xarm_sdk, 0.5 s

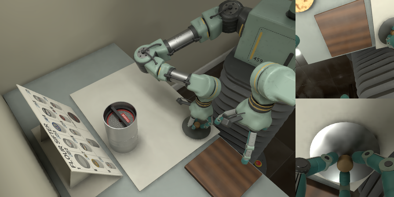R 338 -129 900, 0 0 -100, -98 22 0, 27, tips 0 -20 147, 19 11 146, -19 11 147. L 449 53 1140, 0 0 -100, 0 -100 0, 142, tips 0 82 147, 71 -41 147, -71 -41 147. Base. Camera 942 74 1795, -50 -39 -77, -62 78 1
right.set_servo_cartesian([337.8, -129.3, 899.9, 179.7, 0.1, -102.8])
right.set_gripper_position(159)
right.move_thumb(0.0, -20.1, 146.7)
right.move_index(19.0, 11.0, 146.4)
right.move_middle(-18.8, 10.9, 146.8)
left.set_servo_cartesian([449.0, 52.9, 1140.1, -180.0, 0.1, 0.1])
left.set_gripper_position(850)
left.move_thumb(0.0, 82.0, 146.6)
left.move_index(71.1, -41.0, 146.5)
left.move_middle(-71.1, -41.0, 146.5)
base.move(0.0, 0.0, 0.0)

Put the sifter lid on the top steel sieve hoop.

right.set_servo_cartesian([338.0, -129.9, 896.9, 179.8, 0.1, -102.8])
right.set_gripper_position(27)
right.move_thumb(0.0, -6.4, 140.5)
right.move_index(1.4, 1.0, 137.2)
right.move_middle(-0.5, 1.0, 137.7)
left.set_servo_cartesian([449.0, 53.1, 1140.1, -179.9, 0.1, 0.1])
base.move(0.0, 0.2, 0.0)
